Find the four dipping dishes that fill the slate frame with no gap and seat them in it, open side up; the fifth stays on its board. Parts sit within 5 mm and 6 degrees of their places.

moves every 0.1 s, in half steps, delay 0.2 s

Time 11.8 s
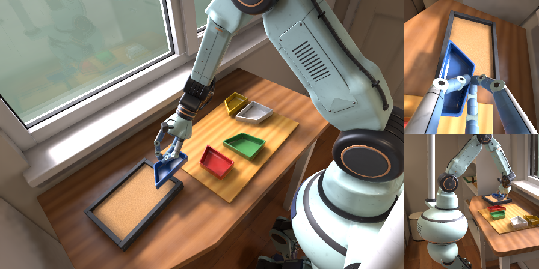C547 R456652366450573454445514582000t500490645i505503645m495505645e523532369

R470508456500498502500
R484504476
R494502492
R500502500
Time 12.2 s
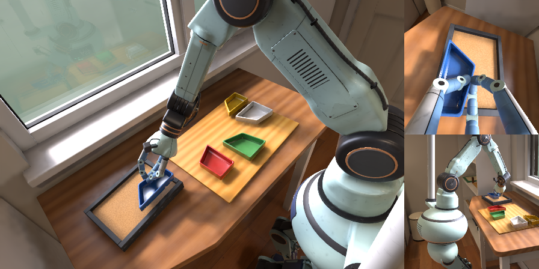C547 R448654355450573453443514581000t500490645i505503645m495505645e519534364

hold
hold
R500500500
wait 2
R502504500500498500500
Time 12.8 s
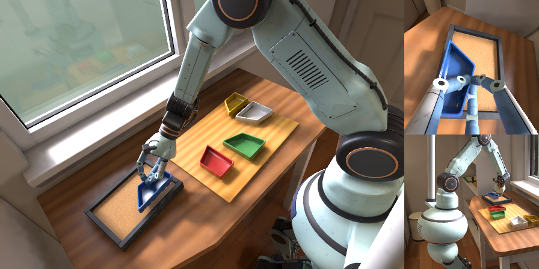C547 R448655355450573453443514581000t500490645i505503645m495505645e518534364

R504510500
R502514500
R500516500
R500516500
R502516500
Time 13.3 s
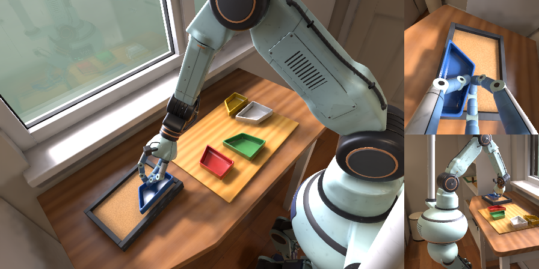C547 R449657355451573452442514581000t500490645i505503645m495505645e517536365

R500514500
R500512500
R500510500
hold
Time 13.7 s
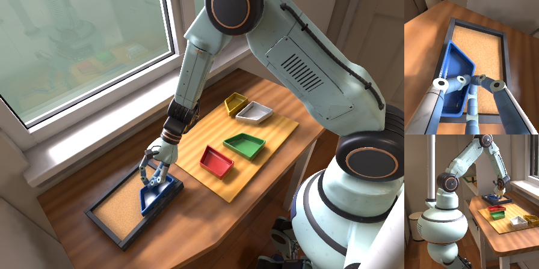C547 R449660355451573452442514581000t500490645i505503645m495505645e515539366

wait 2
R500500500t500515492i482490487m518489487
Rt500500499i499500500m501500500
Rt500498500i502501500m498501500
Rt500496500i503502500m497502500
